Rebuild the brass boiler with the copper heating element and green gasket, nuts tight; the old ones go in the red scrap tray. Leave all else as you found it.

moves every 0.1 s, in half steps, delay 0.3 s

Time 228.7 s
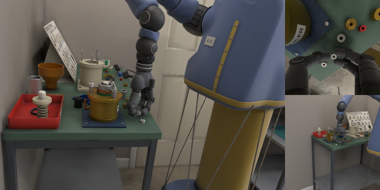C519 R508594470500600500553500585007t500484658i515514660m485514660e456442538

R483424482502520501500t500502499m500498499
R478424476502520501500i500498500e516460528
R474430474500520500500i500498499e515464526
R469432470500522500500
R464436466500522500500
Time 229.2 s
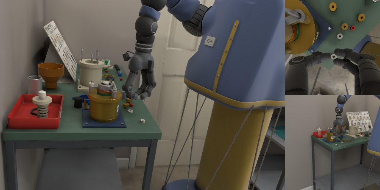C519 R504576468500600500565500576007t500484658i515514660m485513660e460431547

R460444460500524500500i500499500
R455450458502526501500
R455462458502528501500e508494490
R458476459499528502500m500498499e505500487
R468494467499526502500t500502499i500498499
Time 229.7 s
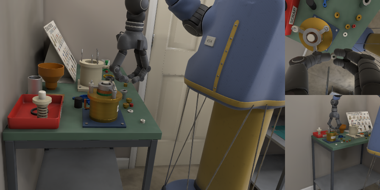C519 R494559459500600500580500560006t500484658i515513660m485513660e463423552

R476508475499524502500
R485520485499522502500
R493524491499518502500
R500516496499510502500
hold
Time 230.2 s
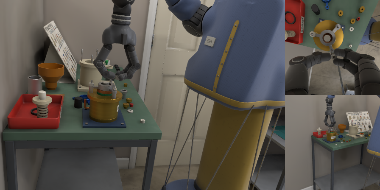C519 R484557450500600500592500539006t500484658i515513660m485513660e464424548

hold
hold
R503500499
R503502499
R503504499
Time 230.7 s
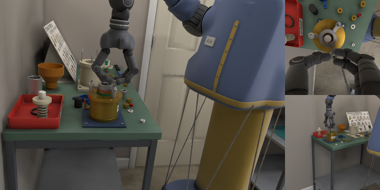C519 R483560449500600500594500533006t500484658i515513660m485513660e462427547

R503504499
R504506502
R504506502500502500500
R503506499
R503506499500500500500
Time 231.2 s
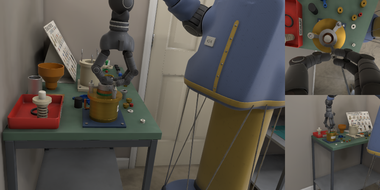C519 R483561449500600500594500533006t500484658i515513660m485513660e462428546

R503512499
R503516499
R503514499
R504510500
R504504500e500502496
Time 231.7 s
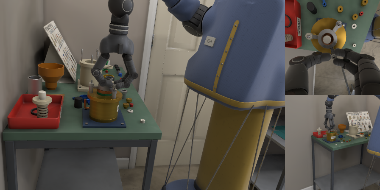C519 R483564449500600500595500533006t500484658i515513660m485513660e461430546

R503502499
hold
hold
hold
Ri500499499
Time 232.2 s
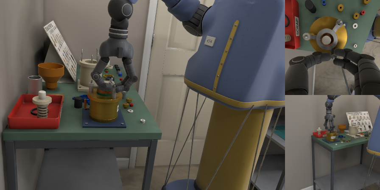C519 R483566449500600500595500533006t500484658i515513660m485513660e461431545

Rt500498500i500503500m500503500
Rt500495500i500506500m500506500
Rt500494501i500507501m500507501
Ri500507501m500507501
Ri500503500m500503500
Rt500499500
hold
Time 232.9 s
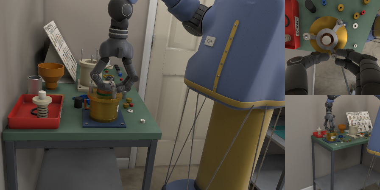C519 R483566449500600500595500533017t500480658i515519660m485519660e460431545

R504486500
R504470500
R504456500500488500500
R506452500500468500500
R519462506500440500500e525462508
R540480514500412500500e530460501
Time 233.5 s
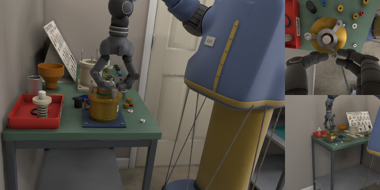C519 R483564449500600500595500533020t500478659i515520660m485520660e461429545

R561504521502392501500e525470491
R576530525500386500500e518486482
R582558527501384498500e511500468
R583582530501386498500e505516452
R572600525501390498500e499534439
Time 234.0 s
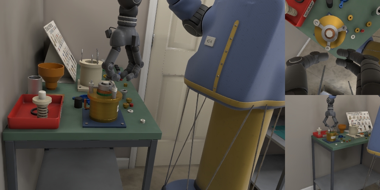C519 R491557452500600500557500582020t500478659i515520660m485520660e468420547

R557612519500396500500e493548432
R538602513498414499500e490552440
R520578508499438497500e490544457
R509548504498462499500e491532475
R504520502500484500500
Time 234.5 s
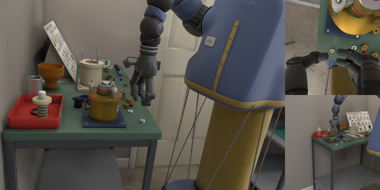C519 R510581459499600500457499590020t500478659i515520660m485520660e470425532

hold
hold
hold
hold
hold
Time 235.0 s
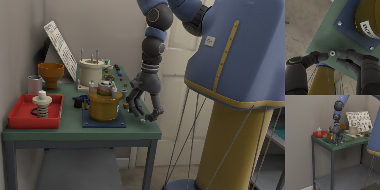C519 R513593460500600500431500572020t500478659i515520660m485520660e469431525

hold
R503498499
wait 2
R503512497
R504524495
R502526496
R503518499
R502508501
hold
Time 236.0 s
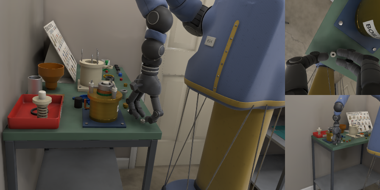C519 R513595459500600500431500572020t500478659i515520660m485520660e469433523

hold
Rt500504500i500496500m500496500
Rt500505500m500495500
Ri500496500
Rt500503501i500496501m500495501
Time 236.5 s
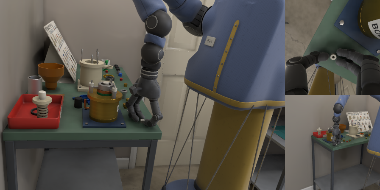C519 R513598459500600500431500572020t500478658i515520660m485520660e468435522

Rt500503501i500496501
Rt500499500i500500501m500499500
Rt500500499i500500499m500499499
hold
Rt500502499i500499499m500498499
